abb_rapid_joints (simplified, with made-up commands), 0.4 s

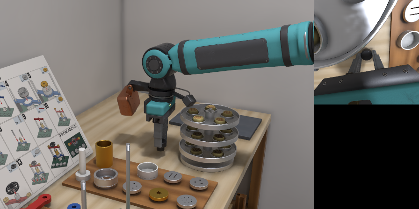R joints 26 6 98 0 76 -10, 648 -291 49, -1 0 -100, 29 96 0, 31. Camera 623 743 536, 3 -94 -35, -100 -4 2
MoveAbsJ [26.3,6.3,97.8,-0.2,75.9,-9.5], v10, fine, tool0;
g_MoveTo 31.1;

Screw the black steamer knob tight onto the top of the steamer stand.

MoveAbsJ [26.6,4.5,89.0,-0.3,86.4,-39.4], v300, fine, tool0;
g_MoveTo 0.1;
